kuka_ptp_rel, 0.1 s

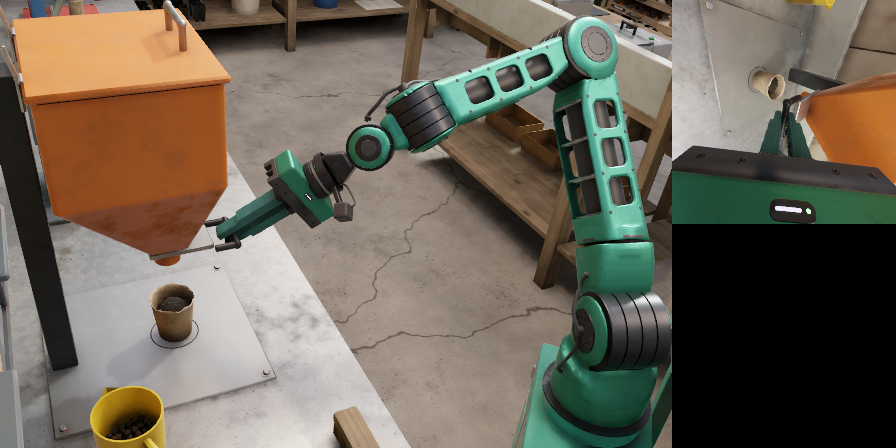R joints -118 -42 -78 120 32 1 50, 890 82 189, 72 39 -58, 42 42 80, 11. Camera 437 874 838, 27 -78 -57, -93 -36 6

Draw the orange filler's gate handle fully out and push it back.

PTP_REL {A1 0.16, A2 -0.03, A3 0.14, A4 0.06, A5 0.00, A6 0.02, A7 -0.01}
GRIP(45.5)
